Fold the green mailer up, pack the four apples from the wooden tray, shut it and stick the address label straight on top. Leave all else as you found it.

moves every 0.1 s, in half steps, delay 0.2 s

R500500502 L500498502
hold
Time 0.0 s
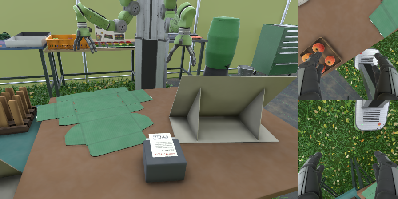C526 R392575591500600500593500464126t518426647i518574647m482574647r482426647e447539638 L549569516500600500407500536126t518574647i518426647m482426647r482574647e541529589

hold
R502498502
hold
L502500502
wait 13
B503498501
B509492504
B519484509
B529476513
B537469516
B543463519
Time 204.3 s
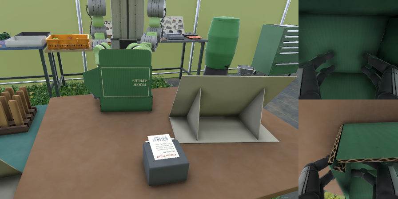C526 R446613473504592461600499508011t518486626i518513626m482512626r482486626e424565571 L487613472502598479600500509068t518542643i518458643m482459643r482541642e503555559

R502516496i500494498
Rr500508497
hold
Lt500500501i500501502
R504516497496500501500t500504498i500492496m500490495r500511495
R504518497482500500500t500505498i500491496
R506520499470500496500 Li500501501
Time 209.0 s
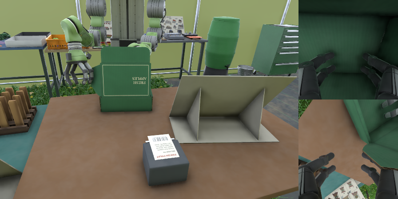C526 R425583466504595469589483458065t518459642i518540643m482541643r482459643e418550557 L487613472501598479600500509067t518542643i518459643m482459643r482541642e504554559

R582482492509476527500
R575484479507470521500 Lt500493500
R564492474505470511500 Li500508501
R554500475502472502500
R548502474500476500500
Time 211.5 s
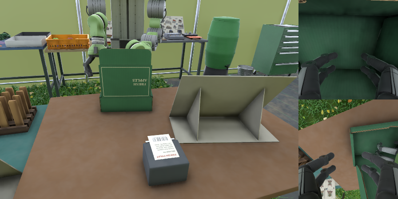C526 R435580481499595470600500497066t518459642i518541643m482542643r482459643e423551568 L487605471501598479600500509057t518539643i518466643m482459643r482541642e503551559

R393494482496514501500 L500388500t500501500i500496500
R395492485494514501500 L502396502
R425492490 L502428534498496500500
R468496498498504502500 L502468579492488499500
L519494585490484497500
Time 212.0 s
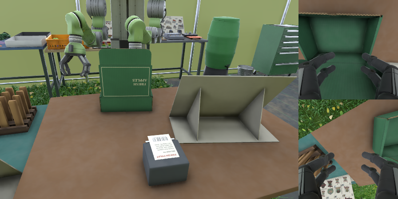C526 R408578476496594467599499486066t518459642i518541643m482541643r482459643e415552567 L487579475502597477599501511065t519541643i518459643m482459643r482541642e503540559

L545496560488482497500
L576498520490482497500
L598500488490482497500
L579498480492488497500
R500500500 L537498491
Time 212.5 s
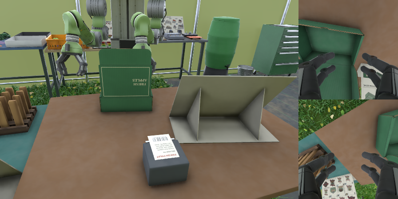C526 R409578476495594467599500486066t518459642i518541643m482541643r482459643e415552567 L503578483508594468597500526065t519541643i518459643m482459643r482541642e509546574

hold
hold
hold
hold
hold
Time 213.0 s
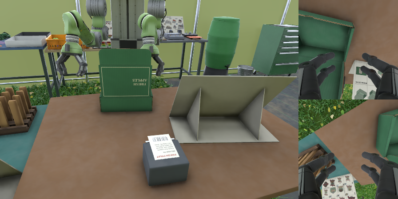C526 R408578476495594466599500485066t518459642i518541643m482541643r482459643e415552567 L506578482509594467596500527065t519541643i518459643m482459643r482541642e510547574

R500498502
R499496504 L499498504
hold
hold
hold
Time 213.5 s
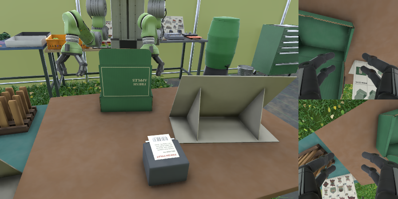C526 R408577476495594466599500485066t518459642i518541643m482541643r482459643e415552567 L505578482509594467596500527065t519541643i518459643m482459643r482541642e510547574

Lt500501500i500499500m500499500
Lt500507503i500493503m500493503r500507503
Lt500518505i500482505m500482505r500518505
Lt500524505i500477505m500477505r500525505
Lt500525501i500479502m500479502r500522502
Lt500515499i500483499m500483499r500517499
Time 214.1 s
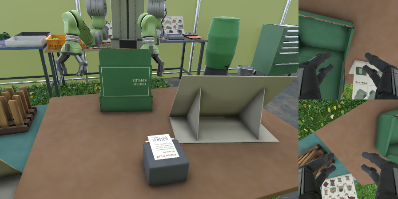C526 R408577476495594466599500485066t518459642i518541643m482541643r482459643e415552567 L505578482509594467596500527106t519562648i518439648m482439648r482562648e510547574

Lt500508499r500509499
Lt500504499
Lt500502500
hold
Rt500499501
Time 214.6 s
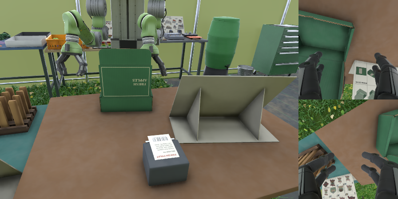C526 R408577476495594467599500485066t518459642i518541643m482541643r482459643e415552567 L505578482509594467596500527126t519575646i518426647m482426647r482574647e510547574

Rt500493503i500506503m500506502r500494502
Rt500482506i500518505m500517505r500483505
Rt500476505i500523505m500523505r500477505
Rt500475501i500521502m500521502r500479502
Rt500485499i500517499m500517499r500483499
Rt500492499
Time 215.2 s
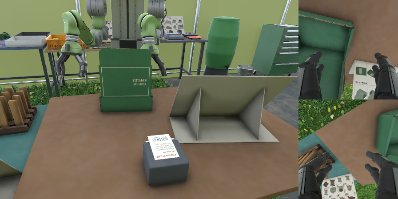C526 R408577476495594466599500485114t518434648i518564648m482564648r482436648e415552567 L505578482509594467596500527126t519574647i518426647m482426647r482574647e510547574

Rt500497499r500494499
hold
L501486506500502500500t500496500i500504500m500504500r500496500
L499448522504510501500t500490500i500510500m500509500r500490500
L505420537506520501500t500488500i500512500m500511500r500489500
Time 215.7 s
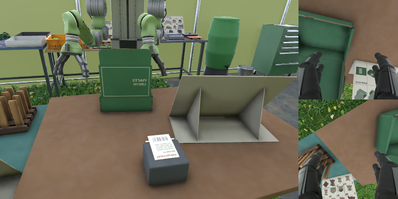C526 R408577476495594466599500485126t518426647i518573646m482574647r482426647e415552567 L505578482509594467596500526126t519574647i518426647m482426647r482574647e510547574

Rt500501500 L524430545506524499500t500490500i500511500m500511500r500489500
L549462546506524499500t500493500i500511500m500511500r500489500
L571494547508524499500t500494500i500511500m500511500r500489500
L586518549508524499500t500495500i500511500m500510500r500489500
L596532551508524499500t500494500i500504500m500509500r500491500
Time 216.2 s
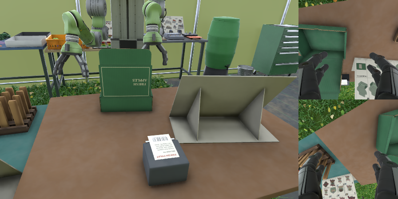C526 R408577476495594466599500486126t518426646i518574646m482574647r482426647e415552567 L512564492504595470600499509100t519559647i518443647m482443647r482557647e514545577

L600538551508524499500t500493500i500504500m500504500r500496500
L600538551508524499500t500492500i500504500m500504500r500497500
L600538553508524497500t500501500i500505500m500504500r500496500
L600538551508524497500i500500499m500499500r500500499
L598538551508522499500t500498500i500501500m500501500r500499500
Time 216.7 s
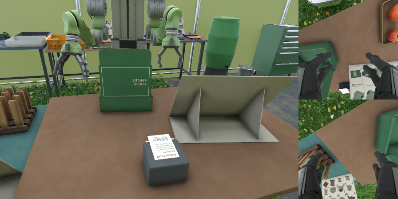C526 R408577476495594466599500486126t518426646i518574646m482574647r482426647e415552567 L537573505498597475599498486081t519549647i518452647m482452647r482548647e522551585

L598536551506522499500t500493500i500507500m500507500r500493500
L598536551506524497500t500497499i500501500m500499499r500499500
L600536551506524497500t500498500i500502500m500502500r500498500
L598538551506522497500i500497500m500497500r500503500
L598538551506522497500t500498500
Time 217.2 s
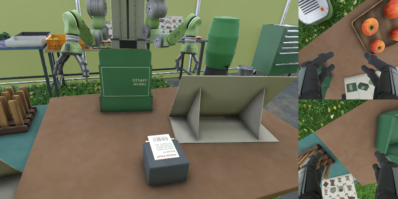C526 R408577476495594466599500486126t518426646i518574646m482574647r482426647e415552567 L563583518494598482594499465075t519547647i518457647m482456647r482543647e529554587

L585532545506520497500e535502494
L549518526504512499500e521496495
L517504510r500501500e506498497
Le498504498
hold
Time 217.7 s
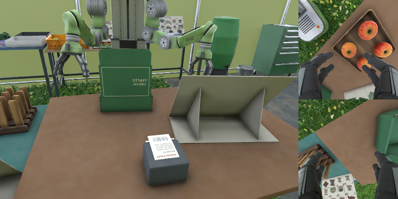C526 R409577476495594466599500486126t518426646i518574646m482574647r482426647e415551567 L582591527492599488587501451075t519546647i518454647m482454647r482545647e536555587

L498506502t500496500i500504500m500503500r500496500
L508530503i500505500m500504500e498514502
L511552505t500495500m500504500r500495500
L507560505t500495500i500505500m500505500r500495500
L502554502t500495500i500505500m500505500r500495500
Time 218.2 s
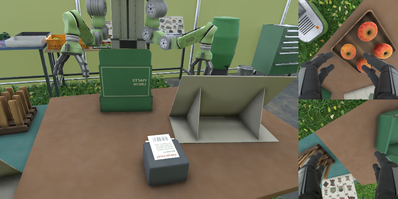C526 R408578476495594466599500486126t518426646i518574646m482574647r482426647e415551567 L583595528493599488587501451069t519543647i518458647m482457647r482543647e536558587

L500544502t500495500i500505500m500505500r500495500
L498532502t500495500i500505500m500505500r500495500
L498520502t500495500i500505500m500505500r500495500
L500512502t500495500i500505500m500500499r500495500
L500504502t500495500i500505500m500499500r500495500
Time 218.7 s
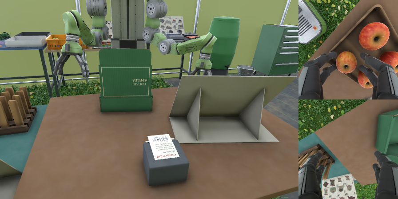C526 R408577476495594466599500485126t518426646i518574646m482574647r482426647e415551567 L584607528493599488587501451053t519534647i518465647m482463647r482536647e535564588

Lt500495500i500505500r500495500
Lt500494500i500505500m500499500r500495500
Lt500494500i500505500r500494500
Lt500494500i500505500r500498500
Lt500494500i500501500r500500499
